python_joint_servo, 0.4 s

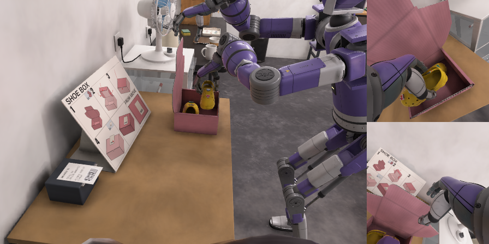R joints 107 12 -48 87 29 -99 46, 642 -26 1148, 23 0 -97, 97 0 23, 67, tips 15 6 125, 21 88 125, 4 88 126, -13 88 121. L joints 99 18 -74 95 48 -92 69, 538 -17 926, -18 1 -98, -98 1 18, 49, tips 16 -15 125, 21 -79 126, 4 -79 125, -12 -78 121. Torso joints 415. Base. Camera 538 1112 1472, 8 -84 -54, -99 -11 3
right.servo_j([1.868, 0.213, -0.832, 1.524, 0.513, -1.730, 0.803])
right.gripper.move(0.067)
right.move_thumb(0.015, 0.006, 0.125)
right.move_index(0.021, 0.088, 0.125)
right.move_middle(0.004, 0.088, 0.126)
right.move_ring(-0.013, 0.088, 0.121)
left.servo_j([1.731, 0.315, -1.296, 1.663, 0.833, -1.613, 1.213])
left.gripper.move(0.049)
left.move_thumb(0.016, -0.015, 0.125)
left.move_index(0.021, -0.079, 0.126)
left.move_middle(0.004, -0.079, 0.125)
left.move_ring(-0.012, -0.078, 0.121)
torso.move(0.415)
base.move(0.000, 0.000, 0.000)

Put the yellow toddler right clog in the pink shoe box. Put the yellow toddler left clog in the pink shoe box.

right.servo_j([1.894, 0.204, -0.859, 1.482, 0.521, -1.698, 0.813])
right.move_middle(0.004, 0.089, 0.126)
left.servo_j([1.635, 0.260, -1.358, 1.572, 0.723, -1.507, 1.231])
left.gripper.move(0.034)
left.move_thumb(0.015, -0.023, 0.124)
left.move_index(0.020, -0.074, 0.125)
left.move_middle(0.004, -0.077, 0.125)
left.move_ring(-0.013, -0.077, 0.121)
